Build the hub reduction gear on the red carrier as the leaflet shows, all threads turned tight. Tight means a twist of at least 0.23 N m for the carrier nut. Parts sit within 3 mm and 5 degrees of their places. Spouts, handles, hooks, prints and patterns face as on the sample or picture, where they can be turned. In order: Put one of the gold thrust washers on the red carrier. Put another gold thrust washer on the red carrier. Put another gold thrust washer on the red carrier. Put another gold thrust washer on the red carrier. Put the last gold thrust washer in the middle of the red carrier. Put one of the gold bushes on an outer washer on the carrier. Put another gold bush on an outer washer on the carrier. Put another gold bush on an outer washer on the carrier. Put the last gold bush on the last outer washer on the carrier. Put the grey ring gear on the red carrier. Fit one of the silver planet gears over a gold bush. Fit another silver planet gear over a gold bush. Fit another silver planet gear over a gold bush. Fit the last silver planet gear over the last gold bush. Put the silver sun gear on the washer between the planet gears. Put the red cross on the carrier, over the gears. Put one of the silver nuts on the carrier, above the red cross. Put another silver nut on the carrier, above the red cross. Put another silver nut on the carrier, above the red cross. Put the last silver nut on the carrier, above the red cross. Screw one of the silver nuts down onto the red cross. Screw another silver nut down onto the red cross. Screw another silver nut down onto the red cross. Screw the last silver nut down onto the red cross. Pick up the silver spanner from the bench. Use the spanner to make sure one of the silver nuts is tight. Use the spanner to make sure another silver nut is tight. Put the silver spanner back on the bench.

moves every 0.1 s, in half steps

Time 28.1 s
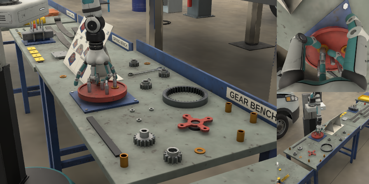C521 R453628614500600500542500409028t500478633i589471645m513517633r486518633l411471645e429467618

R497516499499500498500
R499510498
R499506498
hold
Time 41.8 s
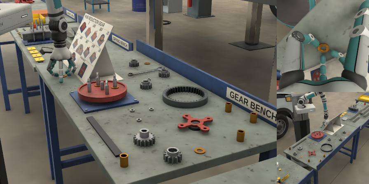C521 R402641675500600500591500542042t500471633i611464631m517523633r483524633l392465633e390479653

R500514500t500506500m497496500
R500506500t500505500m497496500r503496500
Rt500504500m497496500r503496500
Rt500504500m497496500r503496500l496499496
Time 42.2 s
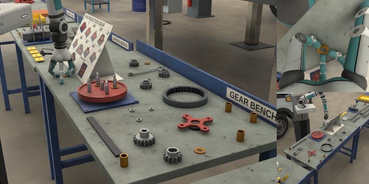C521 R403642676500600500591500542030t500478632i611464631m514519632r487518632l391465633e391480654

Rt500501499m499498499r501498499
R498500496t500502498i500500499m499498498r501498498l498499498
R498492496t500503498i499500501m498497498r502497498l499500499
R498478496i499500501r502498499
R499454498l499500499
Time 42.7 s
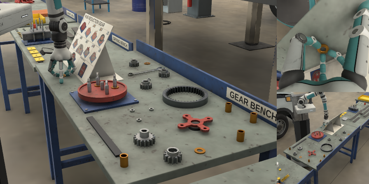C521 R403640676500600500591500542028t500478632i609465633m513518632r487517632l393465634e390479653

R499432498t500504498i499500501r502498499l499500499
R499410498m497496498r502497498l499500499
R499396498t500505497i497501502l500500499
R500388500500498500500i497501503m497495497r503496497l500499500
